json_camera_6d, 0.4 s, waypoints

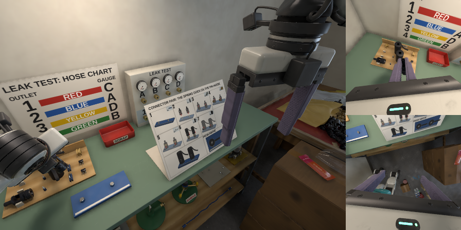R 173 37 334, 0 83 56, 97 -13 19, 128. L -377 126 483, -47 24 85, 57 -65 50, 12. Base. Camera 557, 0 -83 -56
{"right": {"position": [0.173, 0.037, 0.334], "rotation": [-0.231, -0.548, 0.804, 0.973, -0.130, 0.191], "gripper": 0.128}, "left": {"position": [-0.377, 0.126, 0.483], "rotation": [-0.674, -0.720, -0.169, 0.570, -0.651, 0.502], "gripper": 0.012}, "base": [0.000, 0.000, 0.000]}

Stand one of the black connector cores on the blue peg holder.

{"right": {"position": [0.173, 0.037, 0.334], "rotation": [-0.231, -0.548, 0.804, 0.973, -0.130, 0.191], "gripper": 0.128}, "left": {"position": [-0.269, 0.154, 0.505], "rotation": [-0.349, -0.921, -0.171, 0.845, -0.388, 0.367], "gripper": 0.000}, "base": [0.000, 0.000, 0.000]}
